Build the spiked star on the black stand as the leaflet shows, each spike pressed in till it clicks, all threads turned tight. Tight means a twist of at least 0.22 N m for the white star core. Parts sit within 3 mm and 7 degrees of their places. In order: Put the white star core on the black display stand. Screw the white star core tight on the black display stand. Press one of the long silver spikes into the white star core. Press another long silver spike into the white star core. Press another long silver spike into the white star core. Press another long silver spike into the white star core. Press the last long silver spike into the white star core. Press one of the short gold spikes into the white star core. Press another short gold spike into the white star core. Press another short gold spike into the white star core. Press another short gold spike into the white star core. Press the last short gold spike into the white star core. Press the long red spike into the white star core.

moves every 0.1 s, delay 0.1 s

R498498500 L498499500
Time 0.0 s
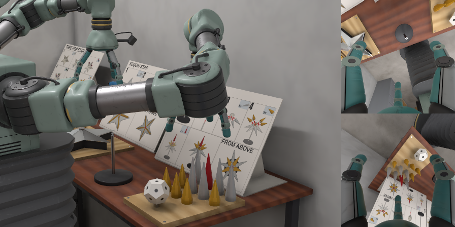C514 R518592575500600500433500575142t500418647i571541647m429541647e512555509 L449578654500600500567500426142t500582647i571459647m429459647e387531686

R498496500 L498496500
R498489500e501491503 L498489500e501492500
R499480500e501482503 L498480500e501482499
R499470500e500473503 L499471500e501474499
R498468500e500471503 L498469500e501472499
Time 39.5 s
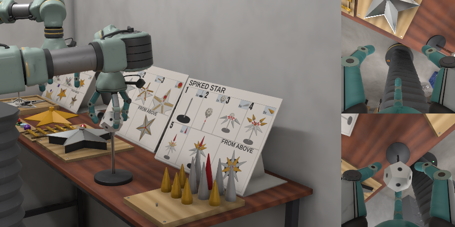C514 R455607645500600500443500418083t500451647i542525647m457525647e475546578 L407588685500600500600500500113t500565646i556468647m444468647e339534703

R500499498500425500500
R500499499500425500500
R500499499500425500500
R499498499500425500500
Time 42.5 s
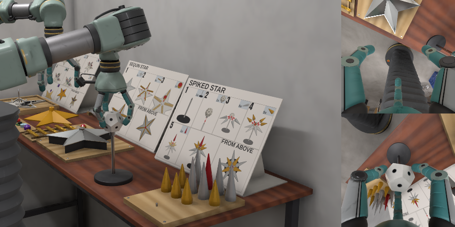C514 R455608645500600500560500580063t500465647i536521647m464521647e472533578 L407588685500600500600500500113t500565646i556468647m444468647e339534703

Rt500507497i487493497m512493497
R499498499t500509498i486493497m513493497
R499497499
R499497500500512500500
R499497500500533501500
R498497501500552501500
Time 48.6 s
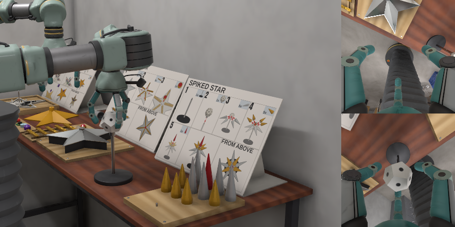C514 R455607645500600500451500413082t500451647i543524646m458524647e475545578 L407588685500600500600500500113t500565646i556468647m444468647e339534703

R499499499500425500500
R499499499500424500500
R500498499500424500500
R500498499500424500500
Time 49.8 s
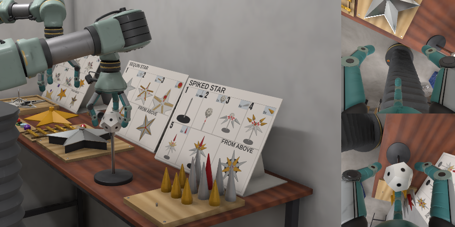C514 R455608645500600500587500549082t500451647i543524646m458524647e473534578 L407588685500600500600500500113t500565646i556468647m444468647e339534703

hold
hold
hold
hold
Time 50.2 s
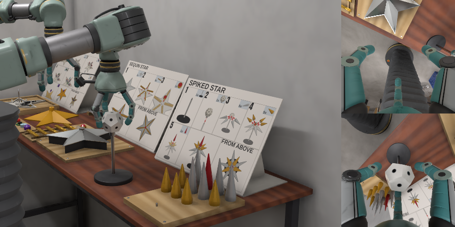C514 R455608645500600500560500580082t500451647i543524646m458524647e472532578 L407588685500600500600500500113t500565646i556468647m444468647e339534703

R500499499500500500500t500504500i496498500m504498500
Rt500505500
Rt500505500i496498500m504498500
Rt500505500i496498500m504498500
Rt500505500i496498500m504498500
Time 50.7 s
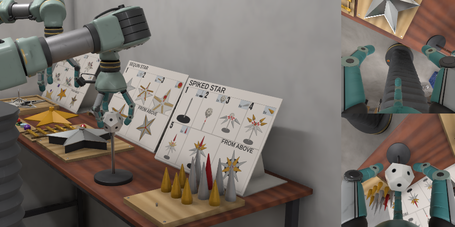C514 R455608645500600500560500580074t500455647i539523646m461522647e472532578 L407588685500600500600500500113t500565646i556468647m444468647e339534703

Rt500505500i496498500m504498500
Rt500505500i496498500m504497500
Rt500505500i496497500m504497500
Rt500505500i501500500m500501500
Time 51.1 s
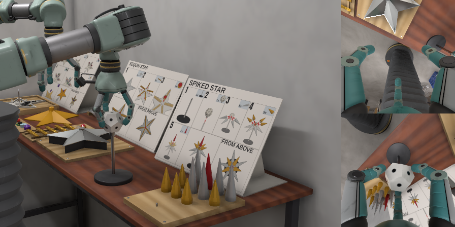C514 R455608645500600500560500580064t500462647i535521647m465520647e472532578 L407588685500600500600500500113t500565646i556468647m444468647e339534703

Rt500503499i495497499m505497499
Rt500510497i485492496m515491496
Rt500517494i476486491m525486491
Rt500520493i474486490m526485489
Rm526486490
R499498498500504500500
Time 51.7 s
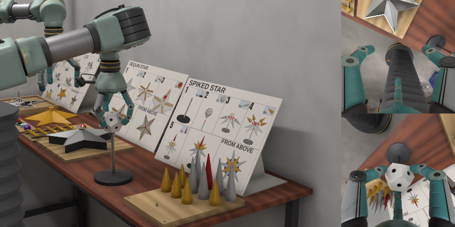C514 R455608645500600500560500580058t500465646i533519646m467519646e472532578 L407588685500600500600500500113t500565646i556468647m444468647e339534703

R499498499499522500500
R499498499499544500500t500518494
R499498500499560501500
R499498500500567501500
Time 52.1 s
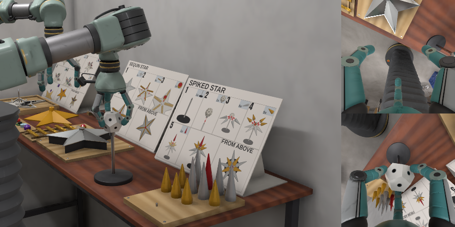C514 R455608645501600500574499567058t500466646i534518646m467519646e472533578 L407588685500600500600500500113t500565646i556468647m444468647e339534703

R499498500500569501500
R499498500500570501500
R499498501500570501500i474489491e501513504
R500498501500570501500
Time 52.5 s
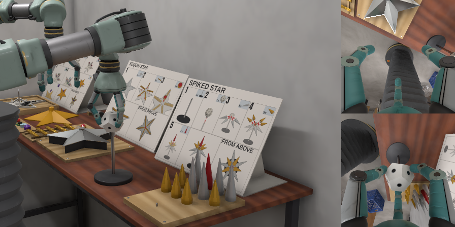C514 R455608645501600500600499496058t500466646i534518646m467519646e473535578 L407588685500600500600500500113t500565646i556468647m444468647e339534703

R500498500500569501500
R501498500501569501500
R501499500501569501500
R501499499501570500500
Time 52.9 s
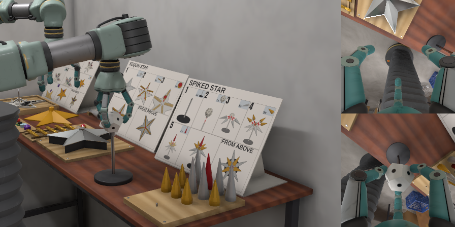C514 R455608646501600499567499426058t500466646i533518646m467519646e473539579 L407588685500600500600500500113t500565646i556468647m444468647e339534703

R501499499501570500500i474490491
R501499499501569500500
R501499498501569500500
R501499498501569500500e502518500
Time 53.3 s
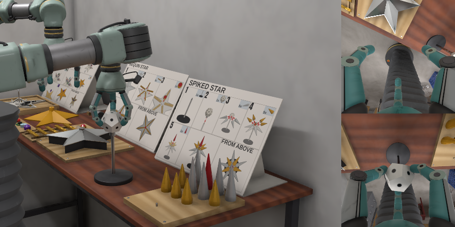C514 R455608646500600499493499400057t500466646i533518646m467519646e474542579 L407588685500600500600500500113t500565646i556468647m444468647e339534703

R501500498502570500500
R501500497502570499500
R500500497501569499500
R500500497501569499500
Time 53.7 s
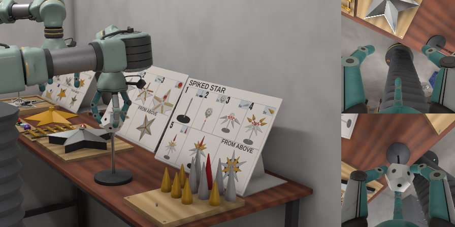C514 R456608646499600499424499435057t500466646i533519646m467519646e475547578 L407588685500600500600500500113t500565646i556468647m444468647e339534703

R500500497500569499500i473491491m524485491
R499500498501570498500i471493491m523483491
R498499498500570498500
R499499498500567498500i468497491m519479491
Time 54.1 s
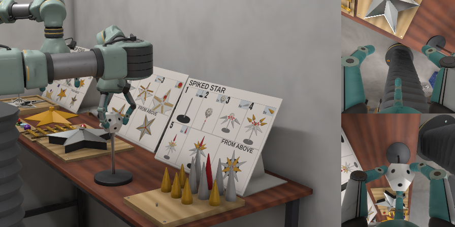C514 R456608645499600499400499508058t500466646i537515646m471523646e475552577 L407588685500600500600500500113t500565646i556468647m444468647e339534703

R500499499500549499500
R501499499500528498500i467498490m518478491
hold
R501499499500504498500
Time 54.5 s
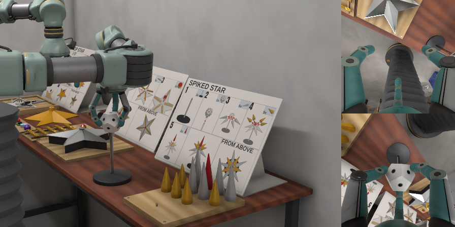C514 R455608645498600500422499562058t500467646i535517646m469522646e475556577 L407588685500600500600500500113t500565646i556468647m444468647e339534703

hold
hold
hold
hold
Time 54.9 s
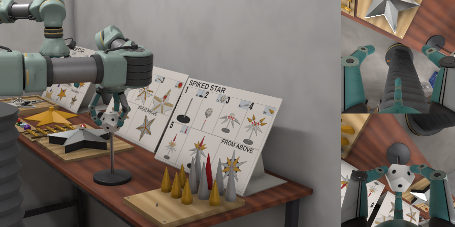C514 R455608645499600501423499564058t500467646i533520646m467521646e475556577 L407588685500600500600500500113t500565646i556468647m444468647e339534703

hold
hold
Ri474491491m525482490
Rt500513495i479491493m523485492
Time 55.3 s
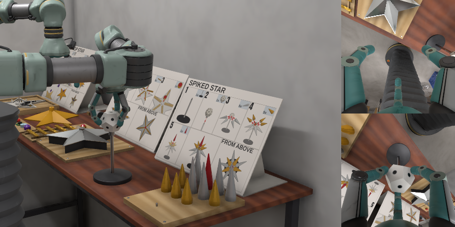C514 R455608645499600501424499565058t500468646i530523645m464519646e475556577 L407588685500600500600500500113t500565646i556468647m444468647e339534703

Rt500505498i491496498m510494498
Rt500499500i501500500m501500500
Rt500498500i502500500m499500500
Rt500496500i502500500m498500500
Rt500495500i503501500m497500500
